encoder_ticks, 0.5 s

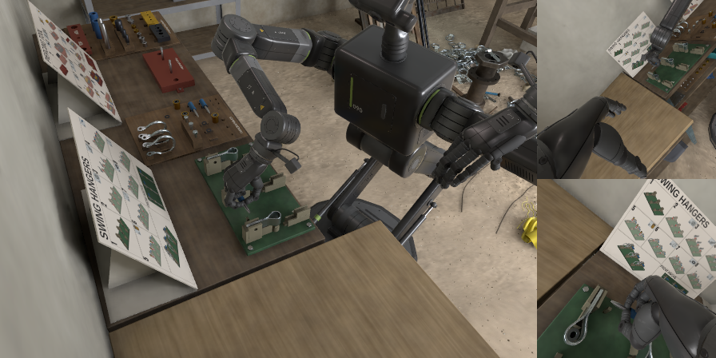R joints 122 14 -109 95 72 -78 102, 563 -9 60, 1 3 -100, 96 -29 0, 0, tips 18 37 105, 19 54 108, 7 45 63, -10 43 56, -22 42 50. L joints 128 80 -55 108 114 -109 12, 327 368 311, 0 0 -100, -87 49 0, 96, tips 15 12 123, 21 -106 124, 4 -106 125, -13 -107 122, -28 -104 102. Torso joints 171. Base. Camera 999 546 861, -48 -52 -71, -75 67 2
3436,2205,808,3134,2871,1158,3207,0,18,37,105,19,54,108,7,45,63,-10,43,56,-22,42,50,3505,2963,1419,3280,3351,812,2182,96,15,12,123,21,-106,124,4,-106,125,-13,-107,122,-28,-104,102,171,0,0,2048

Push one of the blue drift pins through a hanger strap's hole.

3408,2186,785,3122,2840,1182,3232,0,20,54,96,23,36,93,7,45,63,-10,43,56,-22,42,50,3502,2965,1418,3283,3351,815,2181,96,15,12,123,21,-106,124,4,-106,125,-13,-107,122,-28,-104,102,172,0,0,2048
